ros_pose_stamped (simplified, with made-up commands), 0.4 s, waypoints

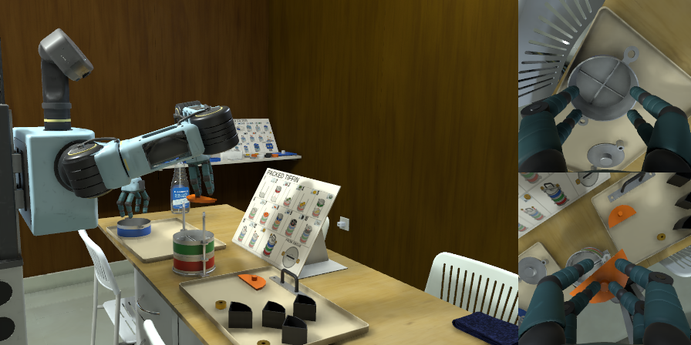R 428 -46 261, 15 -10 -98, -53 -85 1, 27, tips 19 -21 131, 19 21 131, -19 13 132, -19 -13 133. L 386 468 93, 0 0 -100, 84 54 0, 66, tips 19 41 131, 19 -41 131, -19 -41 131, -19 41 131. Base. Camera -167 -1255 524, 54 83 -16, 84 -54 1
right_pose: {position: {x: 0.4284, y: -0.0456, z: 0.2606}, orientation: {x: 0.957, y: -0.276, z: 0.087, w: 0.029}}
right_gripper: {position: 0.0265}
right_thumb: {thumb_x: 0.0185, thumb_y: -0.0215, thumb_z: 0.1307}
right_index: {index_x: 0.0186, index_y: 0.0212, index_z: 0.1307}
right_middle: {middle_x: -0.0186, middle_y: 0.0128, middle_z: 0.1322}
right_ring: {ring_x: -0.0186, ring_y: -0.0135, ring_z: 0.1326}
left_pose: {position: {x: 0.3860, y: 0.4679, z: 0.0933}, orientation: {x: 0.479, y: 0.878, z: 0.000, w: 0.000}}
left_gripper: {position: 0.0655}
left_thumb: {thumb_x: 0.0185, thumb_y: 0.0408, thumb_z: 0.1308}
left_index: {index_x: 0.0186, index_y: -0.0410, index_z: 0.1313}
left_middle: {middle_x: -0.0186, middle_y: -0.0408, middle_z: 0.1312}
left_ring: {ring_x: -0.0186, ring_y: 0.0409, ring_z: 0.1313}
base: {forward: 0.0000, left: 0.0000, turn_left: 0.000}

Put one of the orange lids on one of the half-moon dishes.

right_pose: {position: {x: 0.4116, y: 0.0144, z: 0.2185}, orientation: {x: 0.930, y: -0.358, z: 0.082, w: 0.034}}
right_gripper: {position: 0.0267}
right_thumb: {thumb_x: 0.0185, thumb_y: -0.0211, thumb_z: 0.1309}
right_index: {index_x: 0.0186, index_y: 0.0215, index_z: 0.1308}
right_middle: {middle_x: -0.0186, middle_y: 0.0012, middle_z: 0.1282}
right_ring: {ring_x: -0.0186, ring_y: -0.0014, ring_z: 0.1283}
left_pose: {position: {x: 0.3860, y: 0.4677, z: 0.0933}, orientation: {x: 0.479, y: 0.878, z: -0.001, w: 0.001}}
left_gripper: {position: 0.0661}
left_thumb: {thumb_x: 0.0185, thumb_y: 0.0410, thumb_z: 0.1308}
left_index: {index_x: 0.0186, index_y: -0.0414, index_z: 0.1312}
left_middle: {middle_x: -0.0186, middle_y: -0.0403, middle_z: 0.1311}
left_ring: {ring_x: -0.0186, ring_y: 0.0415, ring_z: 0.1312}
base: {forward: -0.0002, left: 0.0000, turn_left: 0.000}
